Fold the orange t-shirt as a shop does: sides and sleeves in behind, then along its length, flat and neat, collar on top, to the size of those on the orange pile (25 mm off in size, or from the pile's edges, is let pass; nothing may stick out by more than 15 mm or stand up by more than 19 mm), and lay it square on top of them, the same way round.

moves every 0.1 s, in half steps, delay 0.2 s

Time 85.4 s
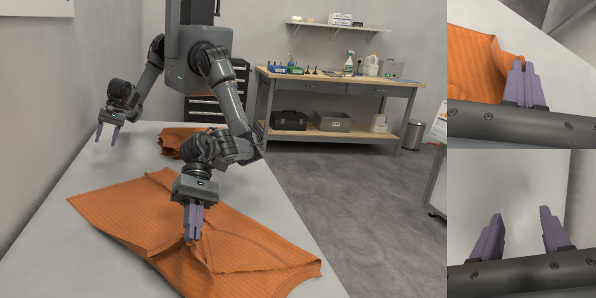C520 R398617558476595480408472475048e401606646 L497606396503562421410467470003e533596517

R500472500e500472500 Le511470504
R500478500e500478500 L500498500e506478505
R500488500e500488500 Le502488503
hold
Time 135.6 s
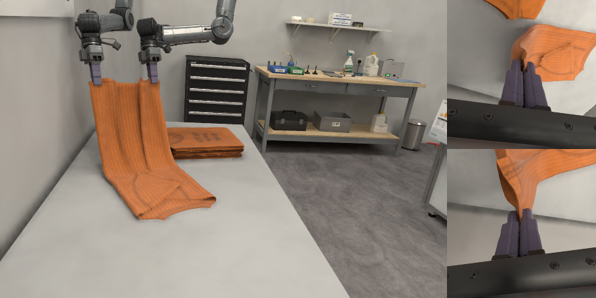C520 R393563560517595474554469422006e388506663 L439563591517595474554469422006e502509642

hold
hold
hold
hold
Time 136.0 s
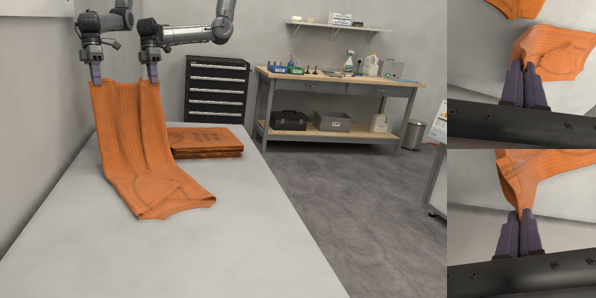C520 R393563560517595474554469422006e387506663 L439563591517595475554469422006e501509642

hold
B501501500
B507506500
B517516500
B527527500
B534534500
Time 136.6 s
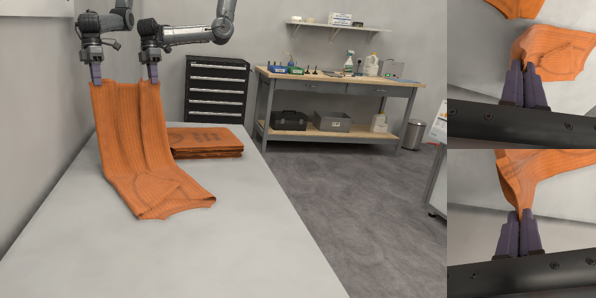C520 R395564557517595474554469422006e390506659 L441564588517595475554470422006e504509638

B537537500
B536536500
B530531500
B521522500
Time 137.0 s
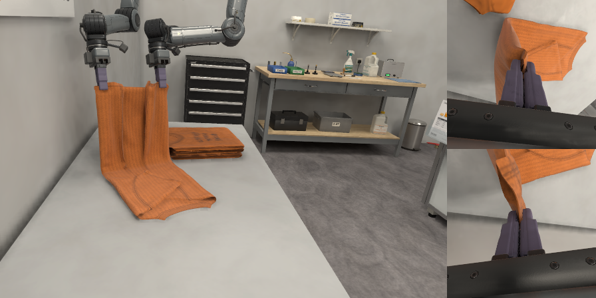C520 R408563537517595474554469422006e402506640 L453563568517595474554469422006e516509620

B510510500
hold
hold
hold
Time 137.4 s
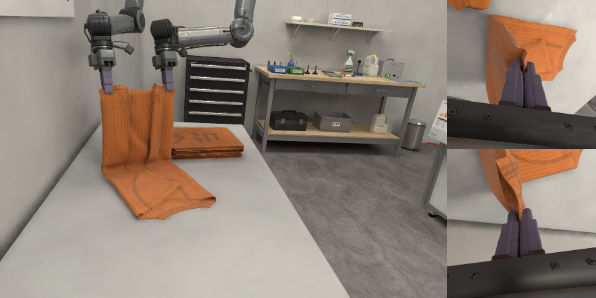C520 R412563530517595474554469422006e407506633 L458563561517595475554469422006e521509613

hold
hold
hold
hold
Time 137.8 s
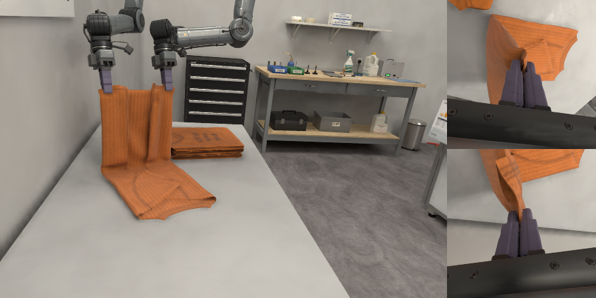C520 R412563531517595474554469422006e406506634 L458563562517595475554469422006e520509613

hold
hold
hold
hold
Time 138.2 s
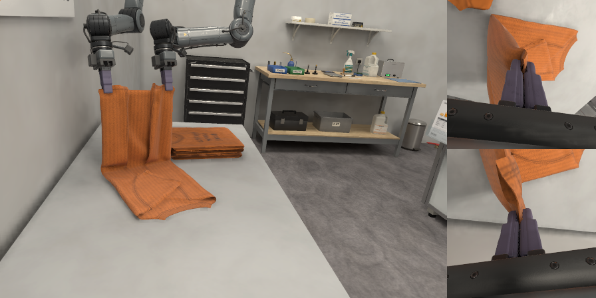C520 R412563531517595474554469422006e406506633 L458563562517595475554469422006e520509613

hold
R497500502 L498500501 B500499501
R496500505500502500500 L497500502500502500500 B501498504
R495500509500504500500 L496500505 B502497506
R493498510500504500500 L496500505500504500500 B503496508
R488500514500504500500 L495500506500504500500 B504495511
R487500515500506500500 L495500509500504500500 B505494513
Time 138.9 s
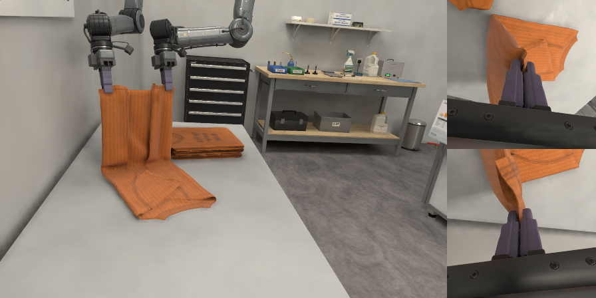C520 R412563531517595474554469421006e406507634 L458563562517595475554469421006e520509613

R486500518500506500500 L493500510500506500500 B505493514
R484500522500506500500 L491500512500508500500 B506492516
R484502525500508500500 L490500513500508500500 B507492518
R483500523500508500500 L491498512500508500500 B507491520
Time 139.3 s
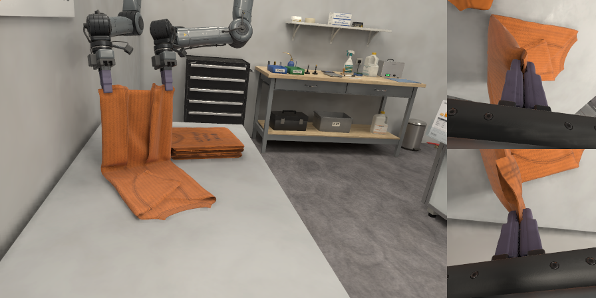C520 R412563531517595474554469422006e405510634 L457563562517595475554469421006e520509615

R482498526500508500500 L491498512500508500500 B508491521
R480500530500508500500 L489500516500508500500 B508490521
R479500529500510500500 L489500516500508500500 B508490522
R479500529500510500500 L489500516500510500500 B509489523
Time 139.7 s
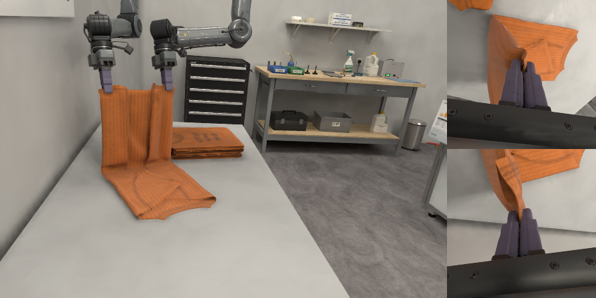C520 R412563531517595474554469422006e403513634 L458563562517595475554469422006e519510616

R480500530500510500500 L489500516500510500500 B509489523
R479500529500510500500 L488500514500508500500 B509489523
R480502530500508500500 L489502516500508500500 B508490523
R482500529500508500500 L491500515500510500500 B508490522
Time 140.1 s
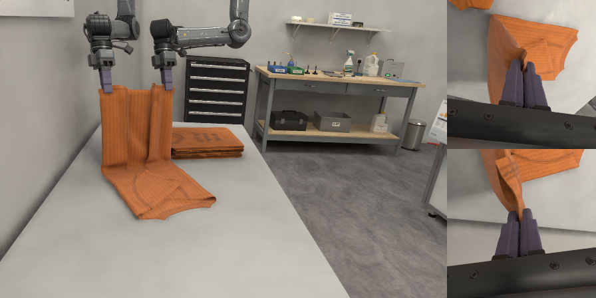C520 R412563531517595474553469421006e401515634 L457563562517595475554470422006e518510618

R482500529500508500500 L491500515500508500500 B508490521
R480500526500508500500 L490500513500508500500 B508491520
R481500525500508500500 L490500513500508500500 B507491519
R486500524500508500500 L494500512500506500500 B506492518
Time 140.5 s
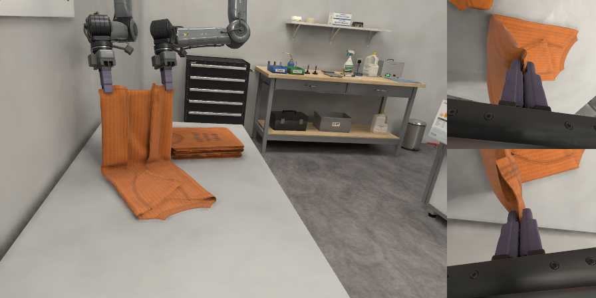C520 R412563531517595474554469422006e398517634 L457563562517595474554470422006e518511620

R486500521500508500500 L491500512500506500500 B506493516
R488500517500506500500 L495500509500506500500 B506493514
R491500515500504500500 L495500506500504500500 B505494512
R490500513500504500500 L495500506500504500500 B503495510
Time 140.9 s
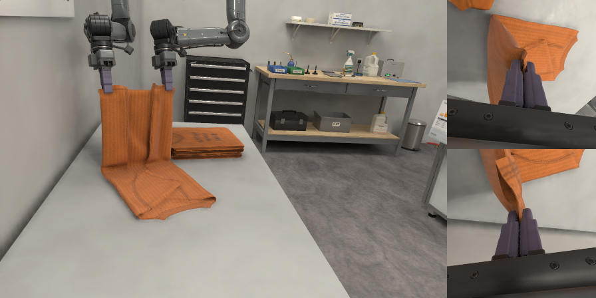C520 R412563531517595474554469422006e396517634 L458563562517595474554469422006e517511621

R493500510 L496500505 B502497508
R496500508500502500500 L496500505502502499500 B502498506
R498500504 B502498503
hold
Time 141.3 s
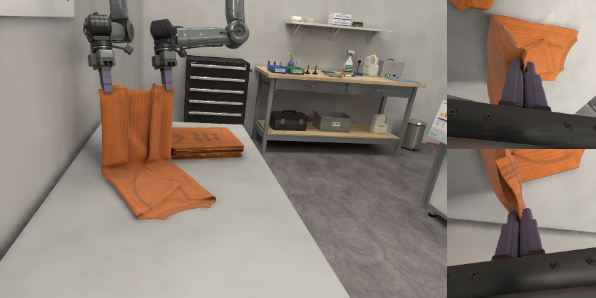C520 R412563531517595474554469422006e395518634 L458563562517595475554470422006e517511622

hold
hold
hold
hold
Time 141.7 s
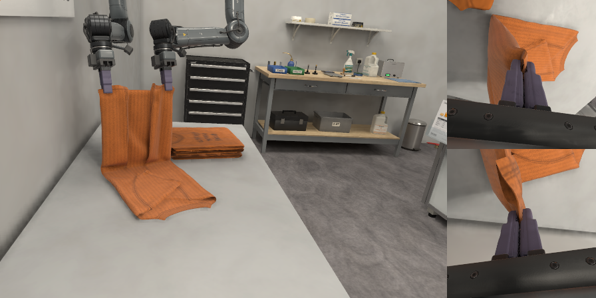C520 R412563531517595474554469422006e395518634 L458563562517595475554470422006e516511621

R500500500
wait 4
R505508491 L507508490
R513518480499500498500 L514518479499500498500
R521526469496502498500 L521528469496502498500
R526534462495502496500 L527534459495502496500
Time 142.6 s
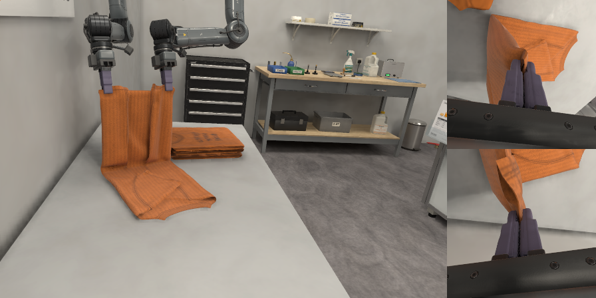C520 R413565530517595474554469422006e394518632 L459565560517595475554470422006e515512623

R528536458495502496500 L530538457495502496500
R527538456495502496500 L530538457495502496500
R527540459495502496500 L530540457495502496500
R528540458 L529540455493502498500
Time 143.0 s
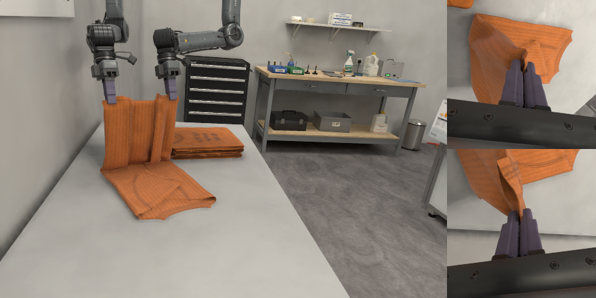C520 R419572521519594471552465422006e391517624 L465572552519594472553466422006e509514630

R528538458496500498500 L528540458493502498500
R527540459 L528540458
R528542461498500497500 L527542459497500500500
R527540459 L525542458497500500500
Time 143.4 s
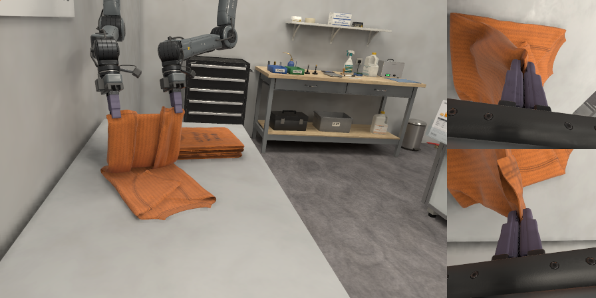C520 R425582512521593468551462423006e392514613 L471582542521592468551462423006e503515632

R527542459496500498500 L527542459496500498500
R525542460 L525542460
R520534470 L520534467
R514522479 L514522476
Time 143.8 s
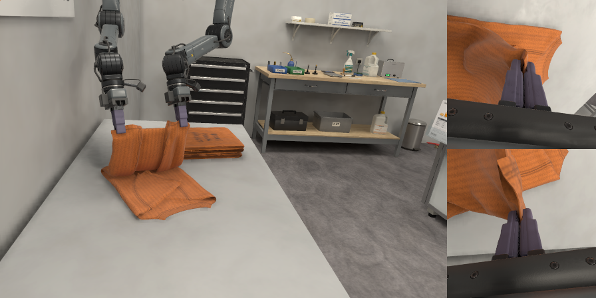C520 R431592503522592467551460424006e395508600 L477592533522592467550460423006e499513627

R508512491 L507512490
hold
L500500500499500498500
hold
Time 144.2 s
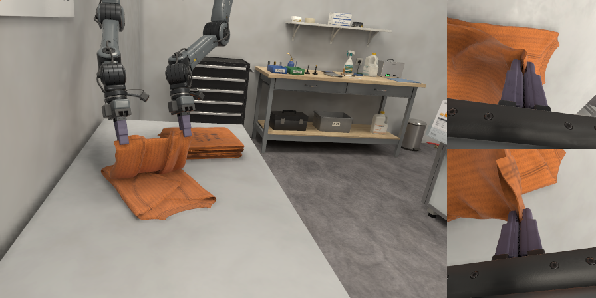C520 R434596499522592467551460424006e398504594 L480596529522592467550460424006e497512624

hold
R499500498499500498500
hold
L500498500
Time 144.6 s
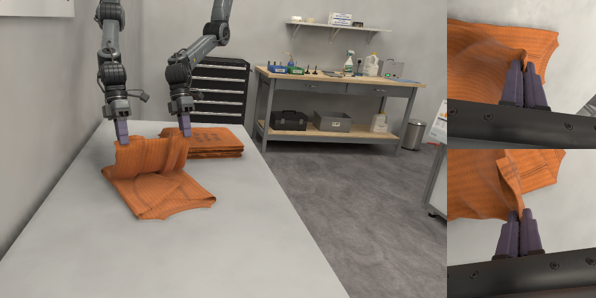C520 R434596499522592466551460424006e397504594 L480596529523591466550459424006e498512624

R500498500e496512505 Le501508504
Re495522509 Le502516506
Re494526512 Le506522505
Re497530512 Le509524505
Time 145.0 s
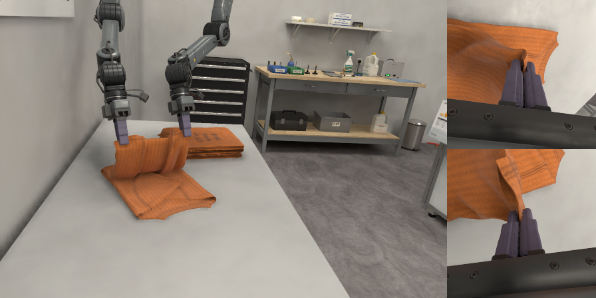C520 R433596499523591466551459424006e397507595 L480596529523591466550459424006e498514624

R502498499e498534514 Le509528505
Re497538515 Le511532504
Re497542515 Le512536503
Re499546516 Le514538502
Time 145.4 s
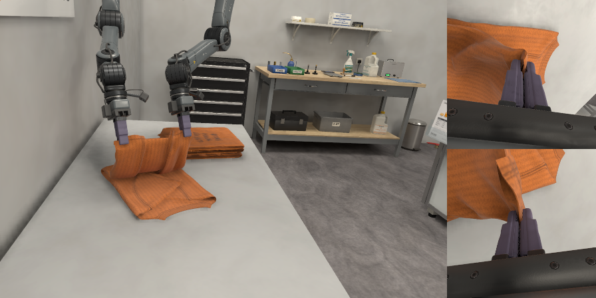C520 R434596499523591466551459424006e396514598 L480596529523591466550459424006e500520626

Re501546514 L499498498e516540501
Re500546513 Le516540498
Re500546510 L502498499e518540497
Re500546510 Le519540495
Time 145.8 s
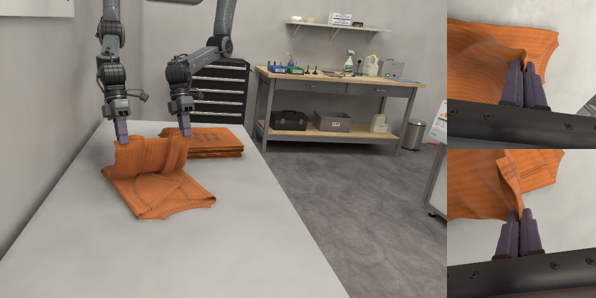C520 R434596499523591466551459424006e396524601 L480596529523591466550459424006e503529626

Re502546509 Le520538493
Re502544506 Le518538491
Re504542505 Le519536488
Re504542505 Le519534488
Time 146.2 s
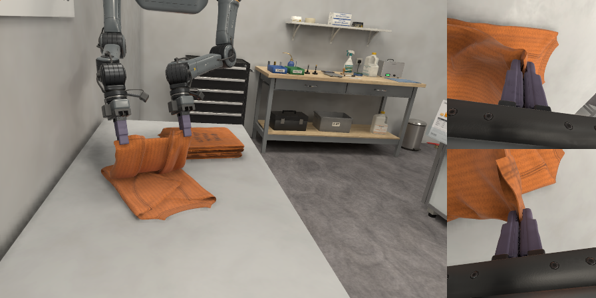C520 R434596499523591466551459424006e396535603 L480596529523591466550459424006e507538624

Re505540504 L500502500e520534487
Re505540504 Le520532487
R500502500e506536501 Le517528487
Re506530501 Le516524488
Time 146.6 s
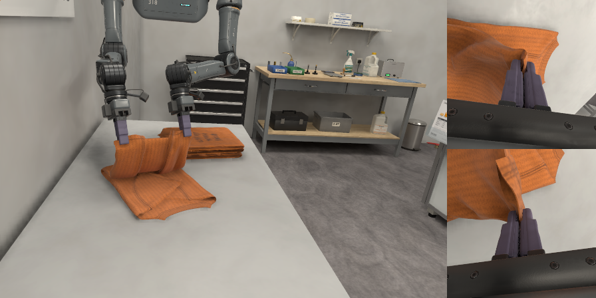C520 R433596499523591466551459424006e397544604 L480596529523591466550459424006e512545621

Re504524499 Le511518489
Re503520500 Le508516491
L500502500
Re503510500 Le505508496
